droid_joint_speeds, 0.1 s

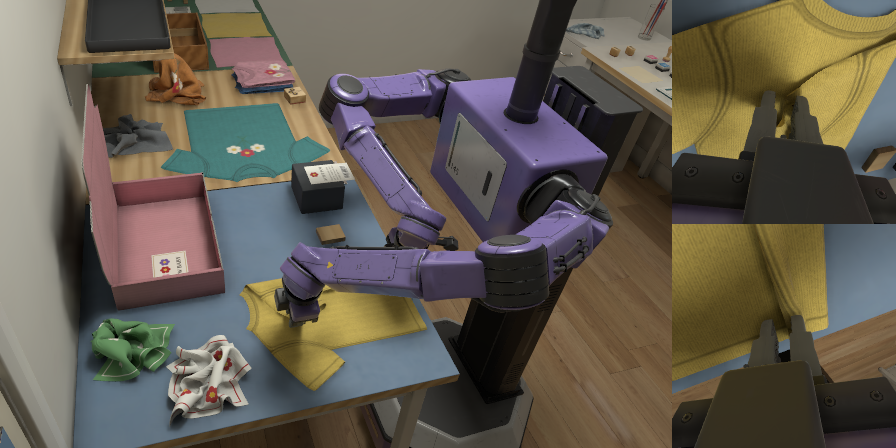R joints 98 -4 75 104 -44 -111 142, 297 49 26, 0 -33 -95, -2 -95 33, 16. L joints 112 34 50 92 -38 -60 52, 539 117 29, 0 -33 -94, -2 -94 33, 18. Torso joints 650. Base. Camera 750 825 896, -28 -71 -64, -95 31 7

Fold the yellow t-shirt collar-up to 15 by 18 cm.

[-0.19, 0.17, 0.17, 0.12, -0.43, 0.31, -0.14, 0.83, 0.21, -0.20, -0.24, -0.02, -0.08, -0.23, 0.26, 0.81, 0.001, 0.000, 0.000, 0.00]
